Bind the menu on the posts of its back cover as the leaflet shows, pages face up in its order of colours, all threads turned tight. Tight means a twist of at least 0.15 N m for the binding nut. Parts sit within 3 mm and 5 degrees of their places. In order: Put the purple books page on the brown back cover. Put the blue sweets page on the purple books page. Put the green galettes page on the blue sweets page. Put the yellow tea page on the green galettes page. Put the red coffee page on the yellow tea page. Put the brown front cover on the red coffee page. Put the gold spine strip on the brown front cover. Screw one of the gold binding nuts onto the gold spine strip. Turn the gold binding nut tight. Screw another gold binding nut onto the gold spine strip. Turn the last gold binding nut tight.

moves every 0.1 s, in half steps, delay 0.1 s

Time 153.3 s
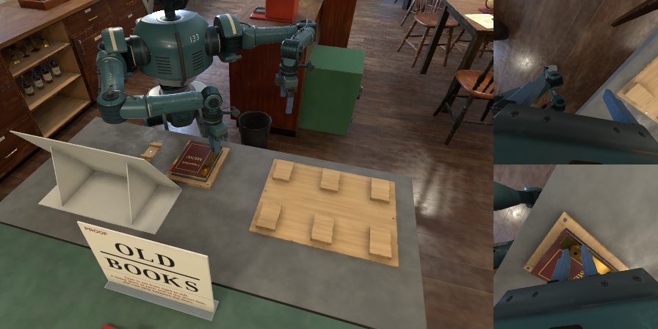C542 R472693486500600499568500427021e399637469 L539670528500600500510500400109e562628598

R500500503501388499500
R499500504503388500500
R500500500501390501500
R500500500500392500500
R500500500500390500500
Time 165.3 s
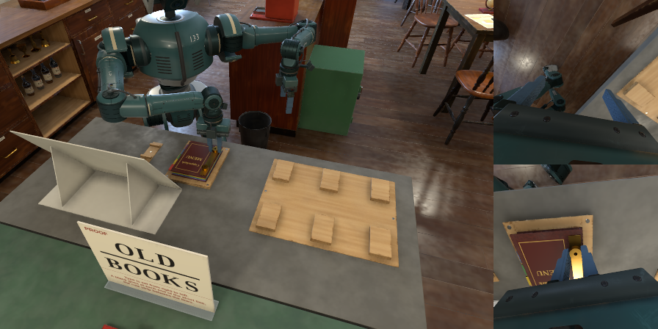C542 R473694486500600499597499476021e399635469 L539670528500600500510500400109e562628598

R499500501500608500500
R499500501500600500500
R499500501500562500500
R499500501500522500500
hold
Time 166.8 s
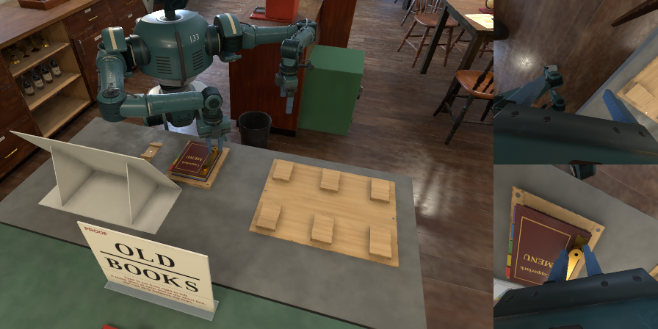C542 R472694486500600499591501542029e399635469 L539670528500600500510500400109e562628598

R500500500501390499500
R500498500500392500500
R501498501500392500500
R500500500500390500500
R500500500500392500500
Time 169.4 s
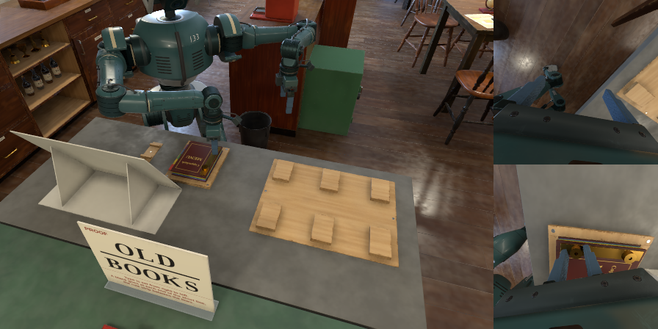C542 R472694486500600499505499400029e400631469 L539670528500600500510500400109e562628598

R500500500500588500500
R499500501500606500500
R500500500500608500500
R500500500500608500493
R500500500500608500504e500498500
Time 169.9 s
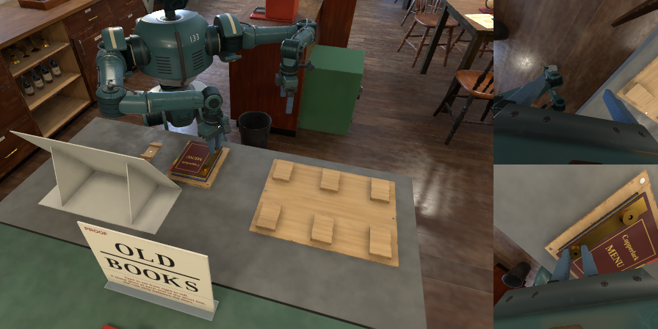C542 R473694486500600500428500431021e399632469 L539670528500600500510500400109e562628598

R500500500500610500500
R500500500500610500500
R497500500499608501500
R497500500499608501500
R497500500500608500500
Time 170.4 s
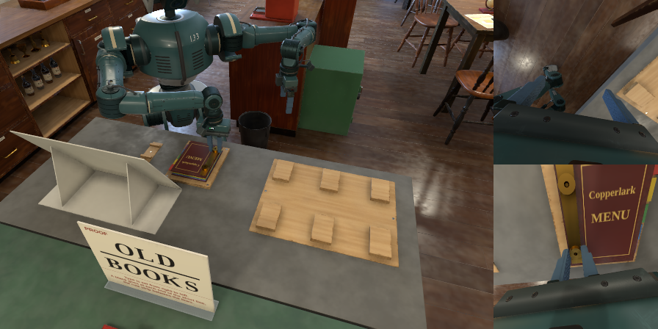C542 R473694486500600500404500527021e399632469 L539670528500600500510500400109e562628598

R497500500500610500500
R497500500499610501500
R497502500499608501500
R497500500500608500500
R497500500500610500500e499496499
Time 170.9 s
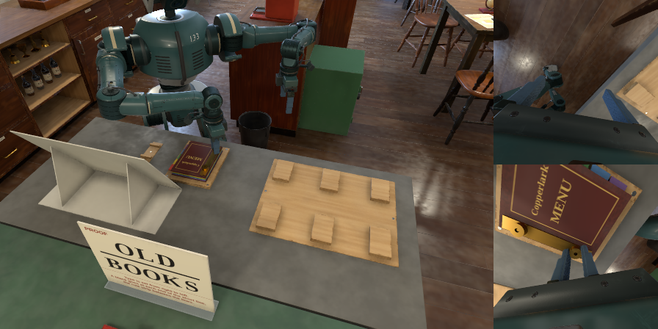C542 R473694486500600500474501597021e399633469 L539670528500600500510500400109e562628598

R497500500499608501500
R497500500500608503500
R497502503500608500500
R497502503500610500500
R497502503501608501500
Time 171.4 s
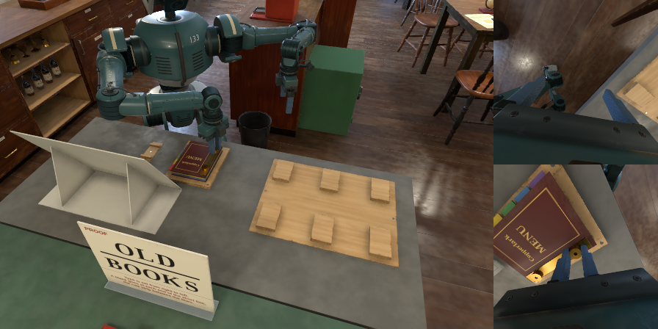C542 R473694486501600499570500572021e399634469 L539670528500600500510500400109e562628598

R497500503501608501500
R497500503501610501500
R499502501501608501500
R499502501501608501500
R499502501499610501500
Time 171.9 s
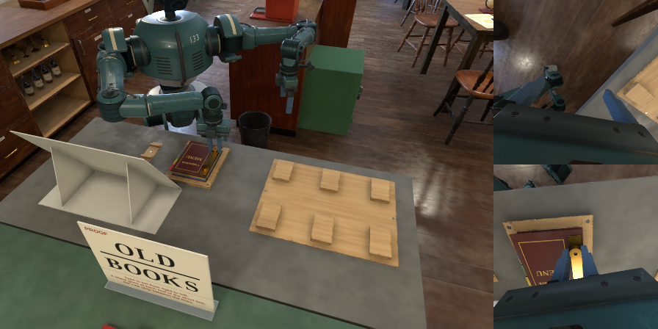C542 R473694486501600499597499477021e399635469 L539670528500600500510500400109e562628598

R499502501499610501500
R499502501500600500500
R499500501500562500500
R499500501500522500500
hold
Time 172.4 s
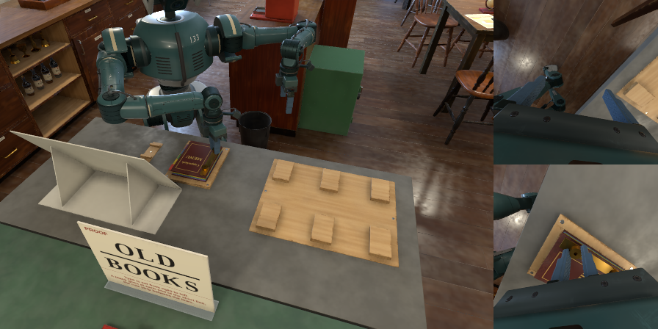C542 R473694486500600499551499414021e399637469 L539670528500600500510500400109e562628598

hold
R499500501501454501510
R499500501501408501508
R500500500501390499500
R500500500501390499500
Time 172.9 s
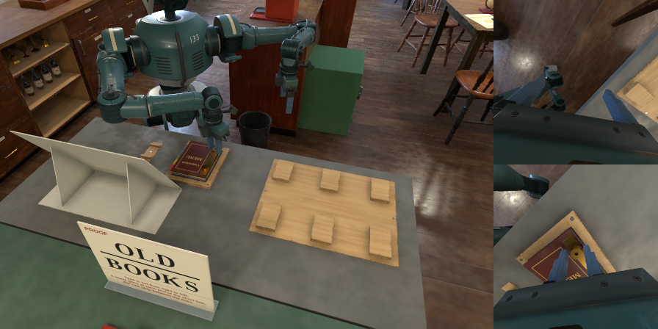C542 R472694486500600499583500444029e399636469 L539670528500600500510500400109e562628598

R500500500500392500500
R500500500500392500500
R500500500500390500500
R500500500500390500500
R501500501500392500500
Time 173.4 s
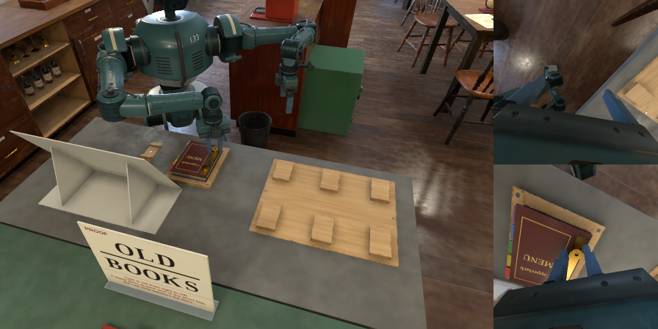C542 R472694486500600499590500543029e399635469 L539670528500600500510500400109e562628598

R503500500501392499500
R501500499501390499500
R499500499500390500500
R499500501500390500500
R500500500500390500500
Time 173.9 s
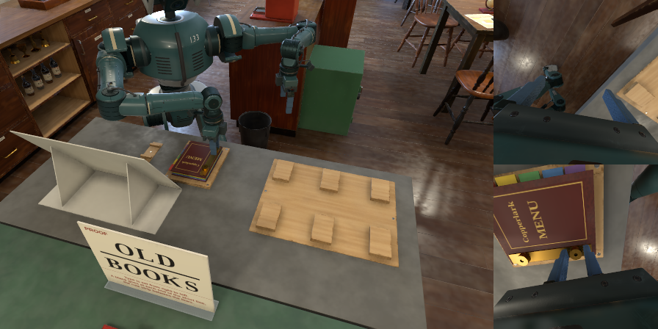C542 R472694486500600499509501600029e399634469 L539670528500600500510500400109e562628598

R500500500500390500500
R500500500501392501500
R500500500501392501500
R500500500500392500500
R500500500501390499500
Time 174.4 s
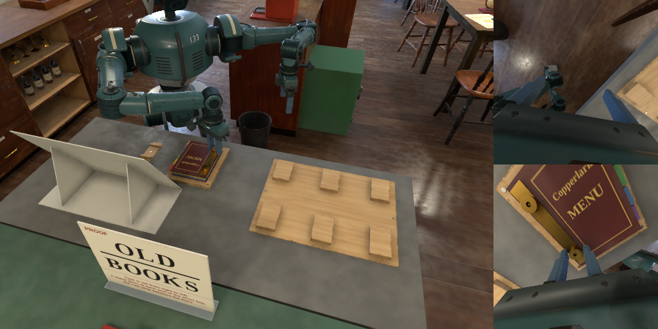C542 R472694486500600500419500559029e399633469 L539670528500600500510500400109e562628598

R500498500501390499500
R501498499500392500500
R500500500500392500500
R500502500500392500500
R500500500500392500500
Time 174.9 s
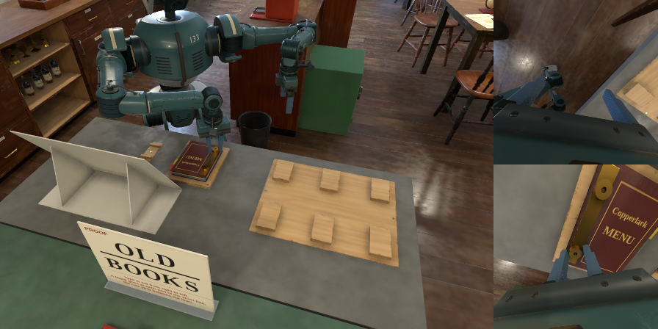C542 R472694486500600500408500460029e399632469 L539670528500600500510500400109e562628598

R500500500500390500500
R500500500500390500500
R500500500500390500500
R500500500500400500500
R500500500500438500500
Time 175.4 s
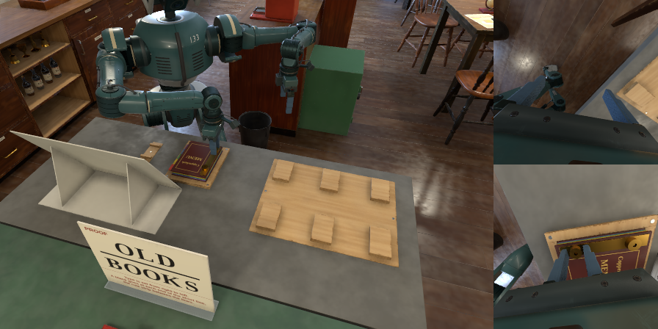C542 R473694486500600499487499401029e399631469 L539670528500600500510500400109e562628598

hold
hold
R500500500500500500500
hold
R500500500500506500471
R500500500500542500500
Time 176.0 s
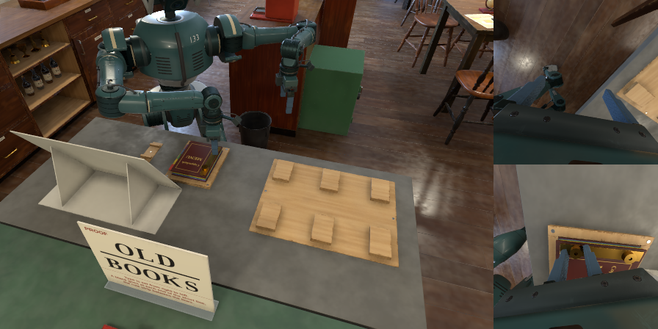C542 R472694486500600499505499400029e399631469 L539670528500600500510500400109e562628598

R500500500500582500500
R499500501500598500500e500498500
R499500501500600500500
R499500501500598500500
R499500501500600500500
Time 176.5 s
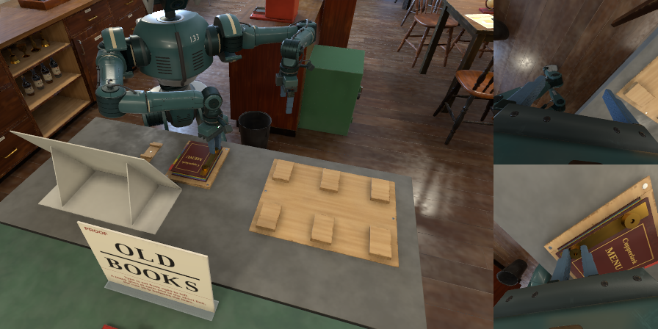C542 R473694486500600499433500426021e399631469 L539670528500600500510500400109e562628598

R499500501500600500500
R499500501500600500500
R499500501500600500500
R499500501500600500500
R497500500500600500500
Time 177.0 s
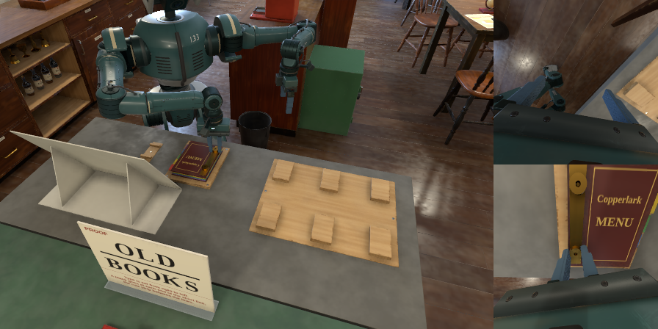C542 R473694486500600499401500512021e399632469 L539670528500600500510500400109e562628598

R497500500500600500500e500498500
R497500500500600500500
R499500501500602500500
R497500500500602500500
R497500500500600500500
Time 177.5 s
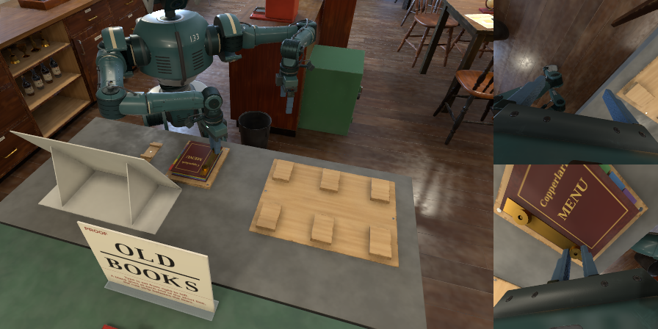C542 R473694486500600500452501588021e399633469 L539670528500600500510500400109e562628598

R497500500499600501500
R497500500499600501500
R499500501500600500500
R499500501500602500500
R499502501499602501500
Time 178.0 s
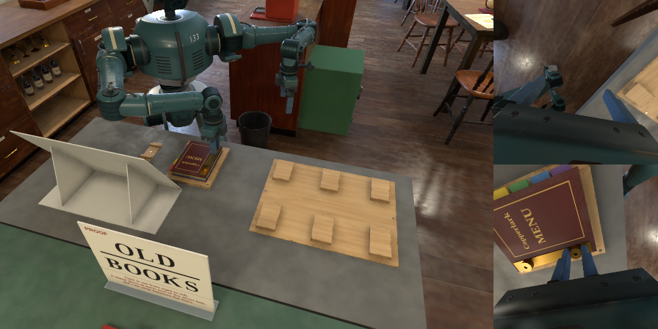C542 R473694486501600500544500590021e399634469 L539670528500600500510500400109e562628598

R499502501499600501500e500500500
R499500501500598500500
R499500501500598500500
R499502501500594500500
R499502499500584500500
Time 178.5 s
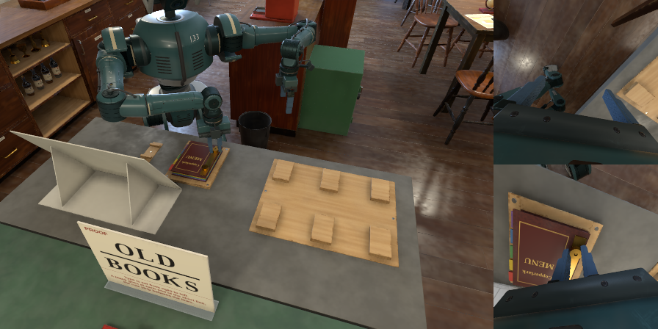C542 R473694486501600499598500518020e399635469 L539670528500600500510500400109e562628598

R499502499501572501500
R499502499501554501500
R497500500499532501500
hold
hold
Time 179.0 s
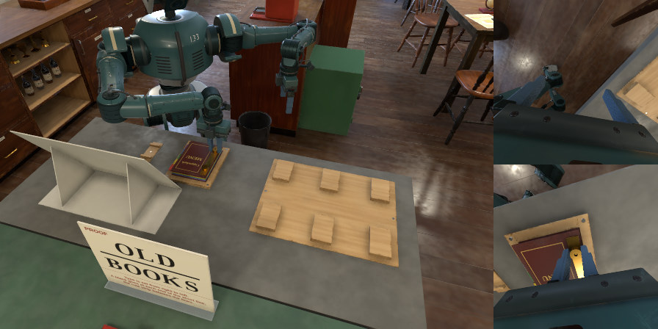C542 R473694486500600499595499470020e399636469 L539670528500600500510500400109e562628598

R499492499501502501519
R497478500501502501539
R492448506
R482426516
R470414523
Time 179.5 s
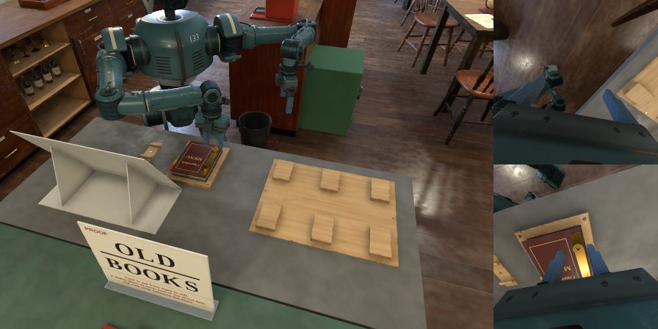C542 R471686487500600500595500469047e398633469 L539670528500600500510500400109e562628598

R461416529
R463430528500500500500
R471448522
R483468515
R493486507
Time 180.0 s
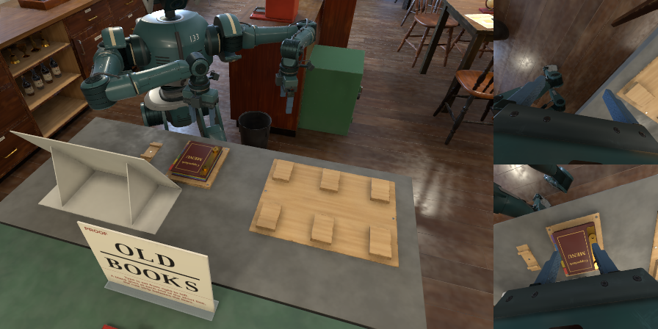C542 R462668494501600499595499469059e393623467 L539670528500600500510500400109e562628598

hold
R500500500
hold
hold
hold
